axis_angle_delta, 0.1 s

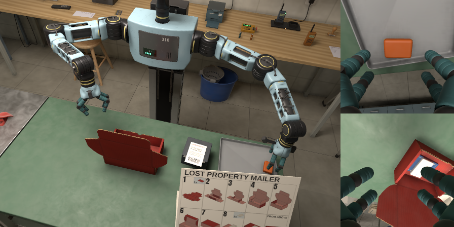R 462 -195 1021, 21 17 -96, -49 87 5, 60, tips 19 -38 120, 19 38 120, -19 37 120, -19 -38 120. L 432 627 903, 0 0 -100, -99 15 0, 76, tips 19 46 131, 19 -46 131, -19 -45 131, -19 47 132. Base. Camera 1163 267 1882, -66 -12 -74, -23 97 5

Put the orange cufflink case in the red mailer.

right gripper: 6.0; thumb: 0.0 0.0 0.0; index: 0.0 0.0 0.0; middle: 0.0 -0.1 0.0; ring: 0.0 0.0 0.0
left position: -0.3 -0.1 -3.7; rotation: 0.05 0.04 1.00 0.5; gripper: 7.7; thumb: 0.0 0.0 0.0; index: 0.0 -0.1 0.0; middle: 0.0 -0.2 0.0; ring: 0.0 0.0 0.0
base: 0.0 0.0 0.0
